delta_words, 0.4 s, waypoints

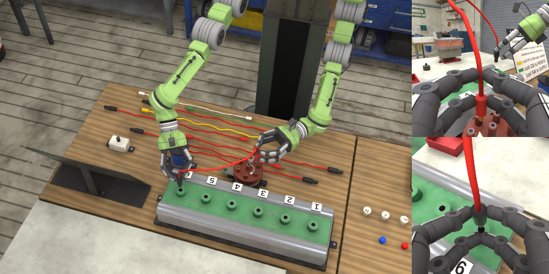R -117 1264 818, 16 70 -69, -98 1 -21, 12, tips 18 -15 146, 18 13 145, -18 5 145, -18 -4 145. L 149 1256 900, -84 0 -54, -54 0 84, 2, tips 18 9 146, 18 -9 145, -18 -11 146, -18 14 146. Base. Camera 2252, -2 79 61, 100 2 0

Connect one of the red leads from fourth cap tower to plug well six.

R left 2 down 23 away 3 ccw 1 tipleft 1 close 12t500520490i502470484m500472482r500529481 L away 1 close 2t500479488i500530482m500532481r500468482 B500500500
